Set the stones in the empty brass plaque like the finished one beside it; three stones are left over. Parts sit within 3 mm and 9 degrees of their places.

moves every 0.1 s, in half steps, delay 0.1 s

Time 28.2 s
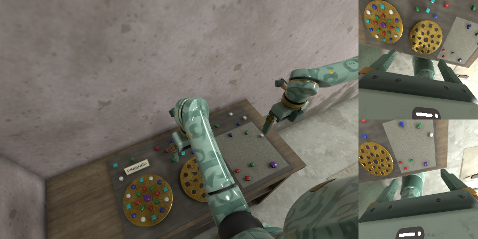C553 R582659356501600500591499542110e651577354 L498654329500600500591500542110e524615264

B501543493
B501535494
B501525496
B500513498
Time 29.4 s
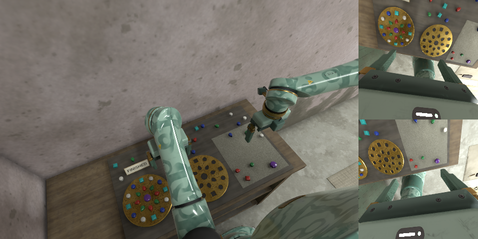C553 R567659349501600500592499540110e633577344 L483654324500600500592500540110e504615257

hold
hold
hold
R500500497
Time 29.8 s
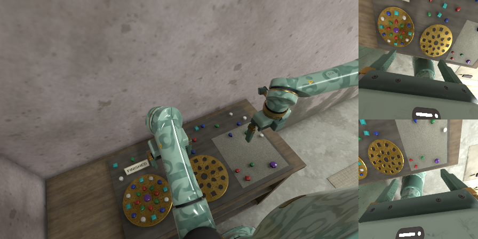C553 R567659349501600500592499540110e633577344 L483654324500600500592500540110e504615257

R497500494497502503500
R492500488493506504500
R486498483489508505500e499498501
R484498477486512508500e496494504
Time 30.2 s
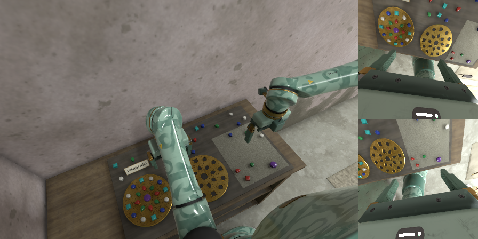C553 R566659347499600497593502538110e634578344 L483654324500600500592500540110e504615257

R480498472484514509500e497494503
R476496468480518511500e499498501
R470492465477520513500e499498501
R465488462474526513500e499498501
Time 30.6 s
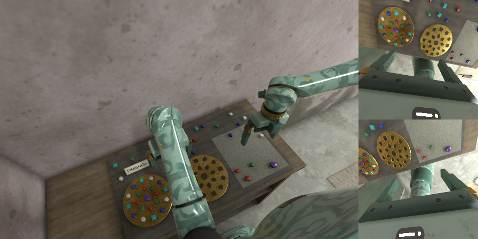C553 R560658340489598483596515524110e633577345 L483654324500600500592500540110e504615257

R460484460470530515500e497496503
R455480460468532516500e499498501
R449474463464538517500e499498501
R445468467461542517500e494496503
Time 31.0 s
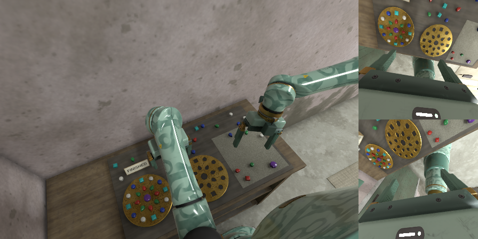C553 R551654333472590466596528495110e632576345 L483654324500600500592500540110e505615257

R440462474457548516500e494496503
R436456481456552514500e496498501
R432452492454556513500e496498501
R431448505451560512500e497496503
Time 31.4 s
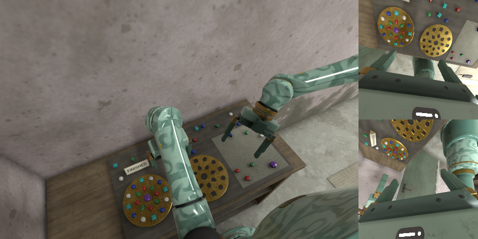C553 R537646329449573455583529452110e631575346 L483654324500600500592500540110e504615257

R431446520449566512500e497496503
R435448536446570509500e497496503
R437452553443574507500e496496501
R444458566442576505500e494498503
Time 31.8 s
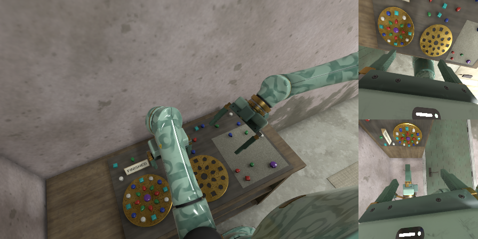C553 R523636336424553464547506412110e629574346 L483654324500600500592500540110e504615257

R455466581442578502500e497494503
R467478591439580499500e494496503
R478488600438582498500e496498501
R494502604438584495500
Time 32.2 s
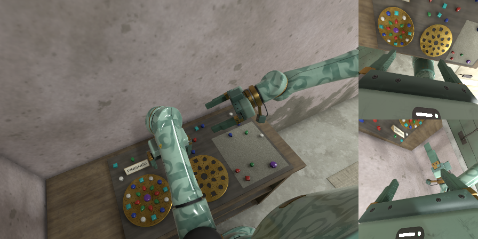C553 R516631352411543488499470404110e628573347 L483654324500600500592500540110e504615257

R509514604438582492500
R525528600438584492500e494496503
R539538595438586489500e496498501
R552542582440584488500e497494503
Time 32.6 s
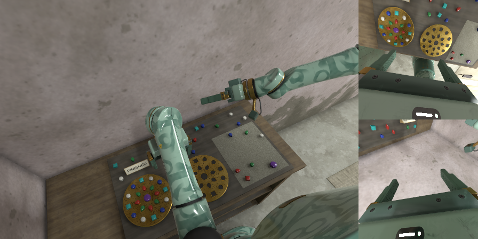C553 R520636375418552524444433451110e627572348 L483654324500600500592500540110e505615257

R564536574440584488500e497486506
R574528568442584488500e501480507
R582516558444584490500
R587500550445586491500
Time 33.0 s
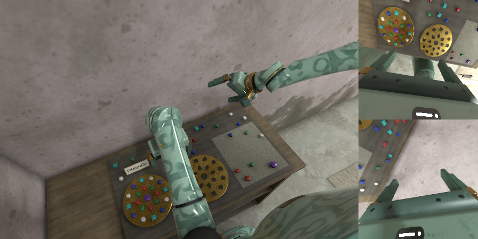C553 R535642389443571541430432521110e628568349 L483654324500600500592500540110e504615257

R588480538449584493500
R587462526451582494500
R584448514455580496500
R581438504458576496500
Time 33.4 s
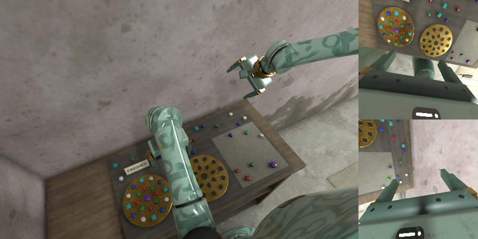C553 R553635395471587539459452578110e633560350 L483654324500600500592500540110e504615257

R572432493461570496500
R567426484463564496500
R559424478469558496500
R553426472472552496500
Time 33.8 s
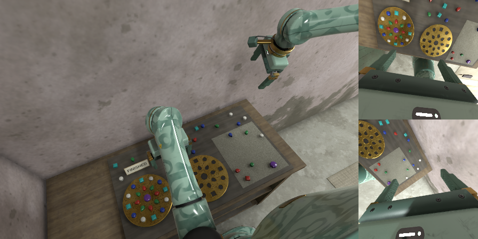C553 R567621392488596525501475597110e638550351 L483654324500600500592500540110e504615257

R548430469473544495500e526460495
R545434469476538495500e523468495
R538440470479532495500e520474495
R534446471482526495500e514476495
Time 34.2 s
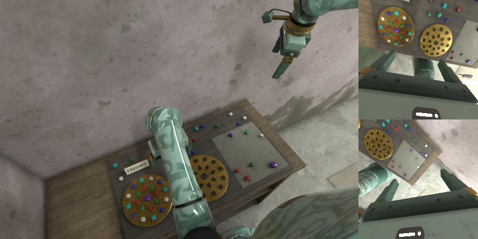C553 R576607386495599511529491595110e644543349 L483654324500600500592500540110e504615257

R528450474485522495500e516476493
R525458477487518495500e516480493
R519468479490514495500e510490496
R515474486494510497500
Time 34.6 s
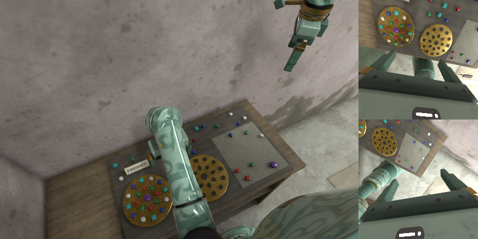C553 R581598381499600502541499591110e647539348 L483654324500600500592500540110e504615257

R510484490496506498500
R506488495
R502496496499500499500
hold
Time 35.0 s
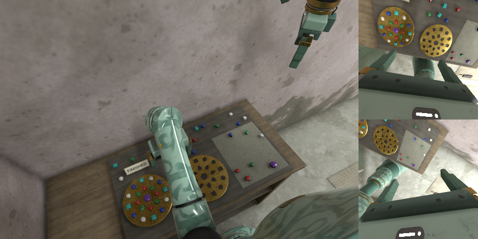C553 R583596379500600500544500590110e648538348 L483654324500600500592500540110e504615257

hold
R500498500
L501498501500502500500
L502490514503508500500
L505478534507518502500e478494518
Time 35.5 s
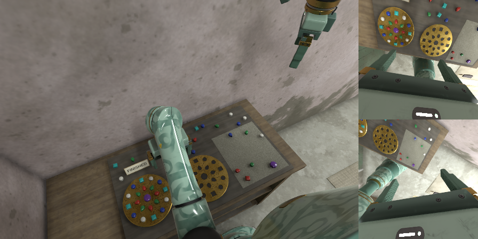C553 R583596379500600500544500590110e648538348 L483654325500600500593500538110e504615257

L508466555510528502500e461486528
L512456568513540502500e446476536
L510446575513550502500e435464544
L507442572510556505500e422452548
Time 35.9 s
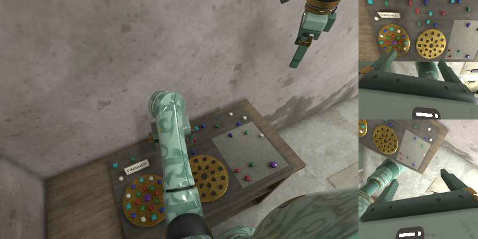C553 R583596380500600500544500590110e648538348 L486645338499600508599500511110e494610265

L499442566507558507500e413438551
L484444553500558508500e408424548
L462446538495556510500e402410545
L437450520490548510500e401400535
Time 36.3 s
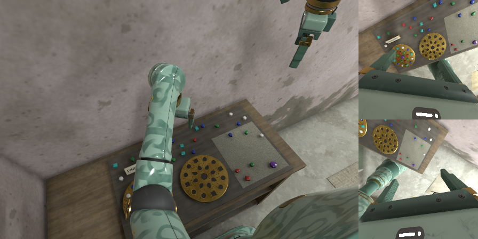C553 R583596380500600500544500590110e648538348 L483633350497600509595506470110e475595275

L409448505486538508500e403388525
L387444491483526508500e410384513
L369438477484514504500e417382499
L361432468487504501500e426384485
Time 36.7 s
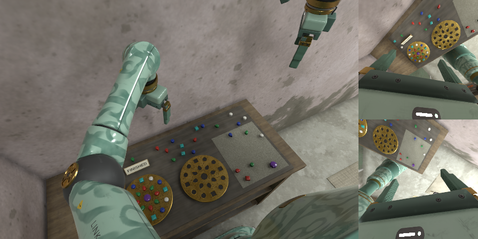C553 R583596380500600500544500590110e648538348 L461622350492600499587506450110e457572278

L357424461492494497500e436388475
L366422456496488496500e447402464
L380426453500486494500e457416460
L397432457504486493500e467432465
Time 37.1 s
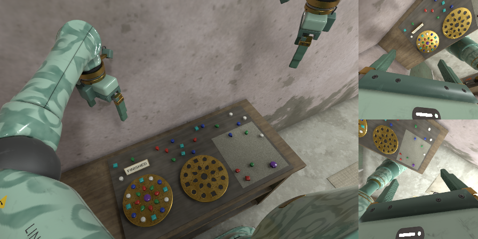C553 R582596379500600500544500590110e648538348 L433607341496600495590502456110e445551272

L416440460506486495500e473442468
L437454468507488496500e480460470
Re500504500 L458470476504492496500e488476478
L479482489503496497500e496482490
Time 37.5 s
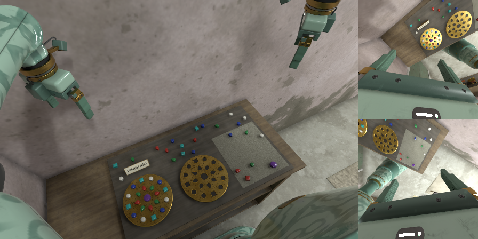C553 R582596379500600500544500590110e648538348 L419597335500600500593500464110e441541266

L493496496500498500500e499496499
L500498500
hold
hold
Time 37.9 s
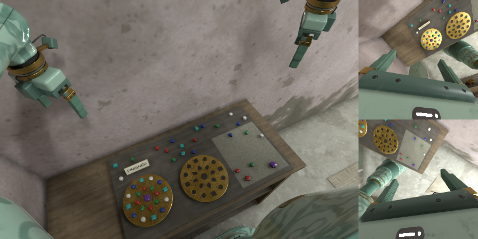C553 R583596380500600500544500590110e648538348 L418596334500600500593500464110e440541266

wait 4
L501500499
R500506500e500508500 L500506497e497512497
R499516499e500520500 L500516497e497528497
R500528497e499530501 L501528499e499540499
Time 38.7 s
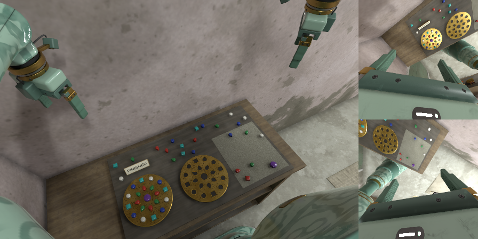C553 R583597380500600500544500590110e647540348 L418597334500600500593500464110e440543265

R501536499e501540501 L501536501e500550500
R501544501e501544501 L500544500e497552500
R501556499e501552501 L501554499e499558499
R499552499e501552501 L501552499e499556499
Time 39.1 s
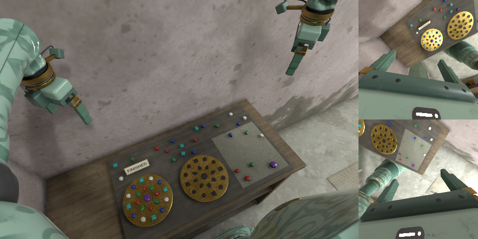C553 R583606380500600500544500590110e648549348 L418606334500600500593500464110e440554266

R500542497e501546501 L500542500e500550500
R500534500e501538501 L500534500e497542500
R501540499e501542501 L501542499e497548500
R501544499e501548501 L501546499e497552500
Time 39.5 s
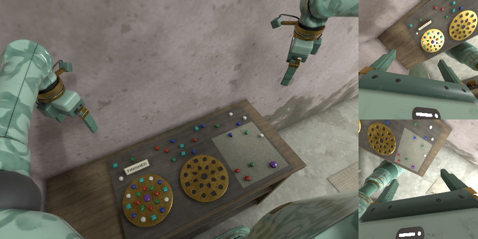C553 R582615380500600500544500590110e648558348 L418615334500600500593500464110e440565266

R500544500e501550501 L499546499e497552500
R500546500e500548503 L499544499e497552500
R501546499e500548503 L500546497e496550498
R501542499e500546503 L501542499e497548500
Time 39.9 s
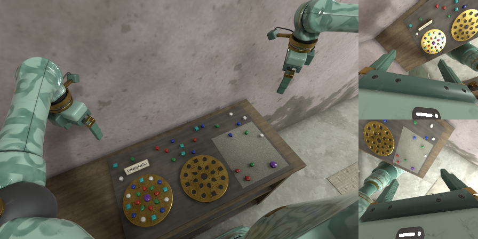C553 R582625380500600500543500590110e648569349 L418625334500600500593500464110e439575265

R500536500e500538503 L501536499e497542500
R500534500e500534503 L501534501e499538501
R501532499e501534501 L500532500e497538500
R501536499e501540501 L500536500e497542500
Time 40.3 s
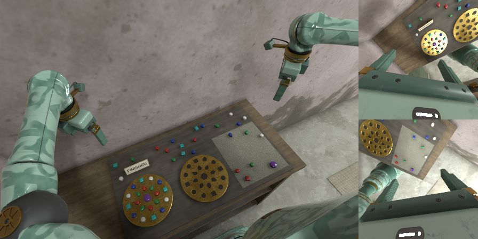C553 R582633380500600500544500590110e648576349 L418633334500600500593500464110e439584265

R501538499e500540503 L501536499e496540498
R500536500e500536503 L501536499e496538498
R500532500e500534503 L500532500e494538500
R500538500e501542504 L499538499e494544500
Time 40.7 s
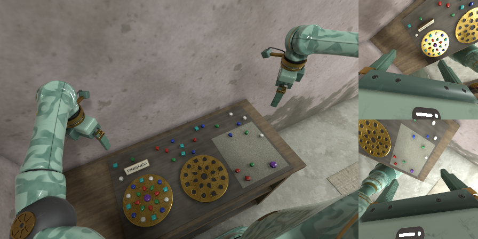C553 R583641380500600500544500590110e648584350 L418641334500600500593500464110e438592265

R501542499e501546504 L500542497e494548500
R501538499e501542504 L501538499e494544500
R500536497e501540504 L500536500e494542500
R500536497e501542504 L501536499e494544500
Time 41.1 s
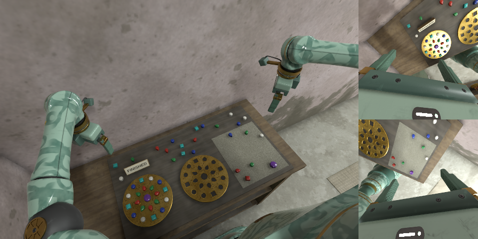C553 R583649380500600500544500590110e649593351 L418649334500600500593500464110e437602265

R500528500e501536504 L501528499e494538500
R500518500e501526504 L501518499e494530500
R501508499
hold
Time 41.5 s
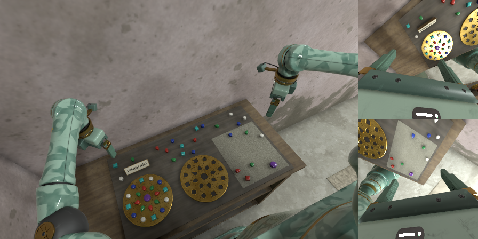C553 R582654380500600500544500590110e649599351 L418654334500600500593500464110e435608265

hold
hold
hold
L500502500
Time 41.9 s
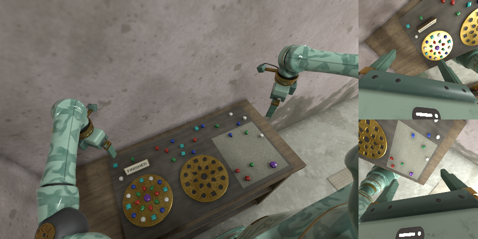C553 R583654379500600500544500590110e649599351 L418654334500600500593500464110e435608265

R500504500 L500506500
R501512499e500516503 L500514500e499516501
R501524499e501528504 L500524500e497530500
R500534500e501538504 L500534500e494540500
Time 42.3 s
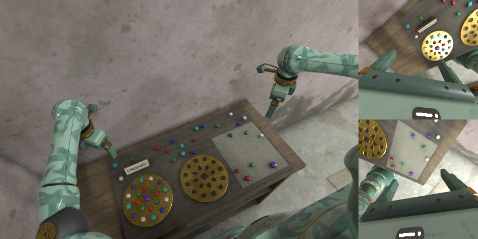C553 R583656379500600500544500590110e649602352 L418656334500600500593500464110e435611265

R499542501e500542506 L500540500e493544498
R500552500e501548507 L500550497e493550498
R501550499e501546507 L500550500e493546498
R501546499e501544507 L500548500e493544501
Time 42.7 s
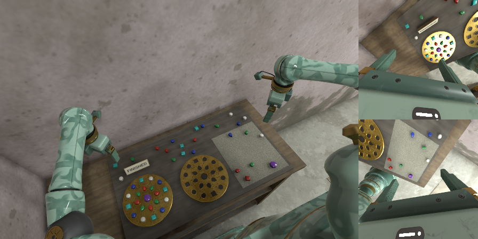C553 R582666380500600500544500590110e650611353 L418666334500600500593500464110e434621265

R500540500e501542507 L500540500e493542501
R500536500e501540507 L500534497e492540500
R501538499499500499500e501540507 L501538499499500499500e492540500
R501542499e501544507 L500544500e490544501
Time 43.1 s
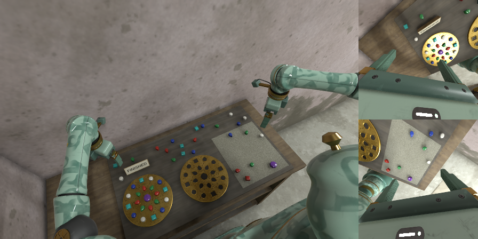C553 R582674380500600500544500590110e650620354 L418674334500600500593500464110e432630264

R500546500e503548509 L500546500e490548501
R500546500e503548509 L500544500e490548498
R500542497e503546509 L501542499e490546498
R499542499e503546509 L501542499e490544498
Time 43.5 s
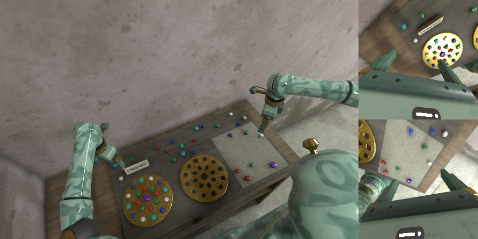C553 R583684380501600499544500590110e650630356 L418684334500600499593499464110e430639264

R500540500e503544509 L500540500e490542498
R500542500e504544507 L500542500e490544498
R501540499e504542507 L500540500e490542498
R501540499e503542509 L501540499e490540498
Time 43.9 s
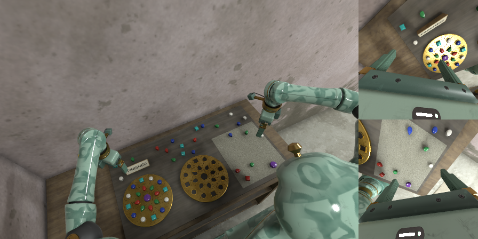C553 R582693380501600499544500590110e651639358 L418693335500600499593499464110e428648264

R501540499e503544509 L500540497e489540497
R500540500e503544509 L501540499e489542500
R500540500e503544509 L500540500e489542500
R501542499e503544509 L500540500e490542498
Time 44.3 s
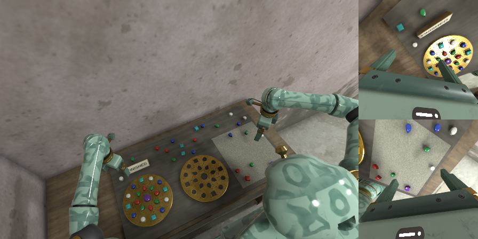C553 R582700380501600499544500590110e651646359 L418701334500600499593499464110e426655264

R500538497e504542507 L501538499e490540498
R501534499e503540509 L500534497e489538497
R501532499e504540510 L500532497e487538498
R500528500e504540510 L500526500e487536498
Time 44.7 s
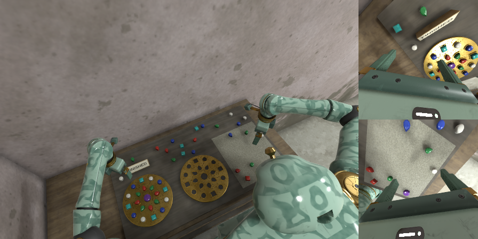C553 R583709380501600499544500590110e652657361 L418709334500600499593500464110e423665264

R499518499501500501500e503528506 L501516499e492524497
Re504514502 L500506497501500501500
R503498497
L501500499
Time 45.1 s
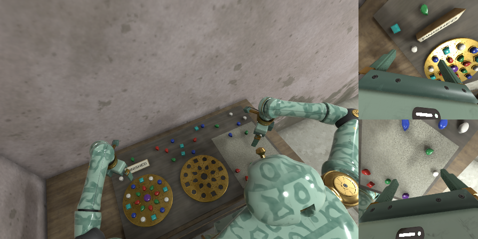C553 R582712380500600500544500590110e653660362 L418712334500600500593500464110e422668263

R500502500
hold
L501502499500500500460
L497512500501500499460
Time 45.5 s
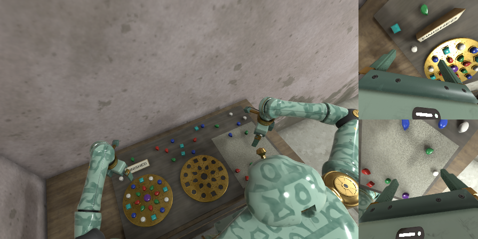C553 R583712380500600500544500590110e653660362 L418712334500600500593500464110e422668263

L489530502501500499460
L484542504500500500460
L484544504500500500465
L491530503
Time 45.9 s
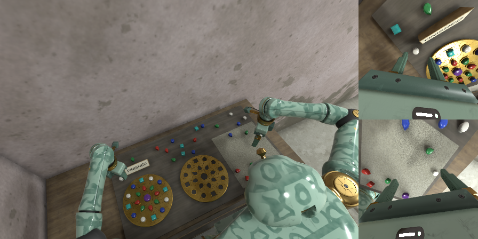C553 R582712379500600500544500590110e653661362 L416719335500600500593500464031e423672264

L497512500
hold
hold
L499514499
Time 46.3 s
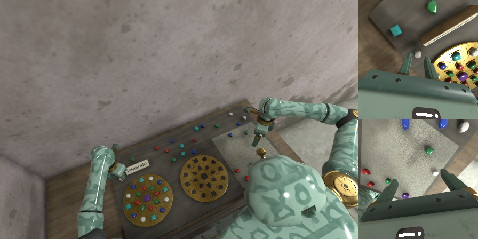C553 R583712379500600500544500590110e653661362 L415721335500600500593500464031e423672264

L499526499
L500528497
L500522497
L501512499
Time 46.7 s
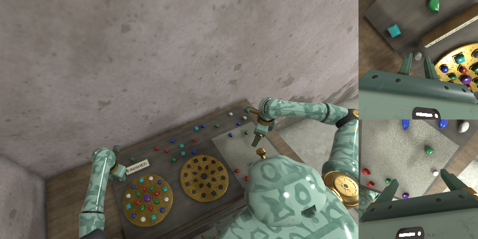C553 R582712380500600500544500590110e653661362 L415726335500600500593500464031e423675263

L500504500
L500500500
L500500500500500500469
hold
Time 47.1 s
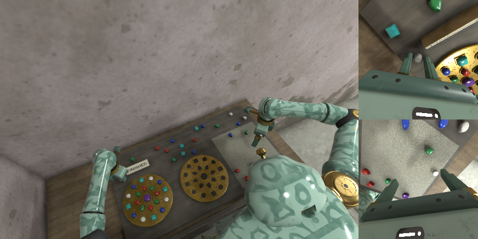C553 R583712380500600500544500590110e653661362 L415727335500600500593500464029e423675263

hold
hold
R500498500500502500460 L500496497
R500496508500502500460 L500480497
R498496518500504500460 L504466499
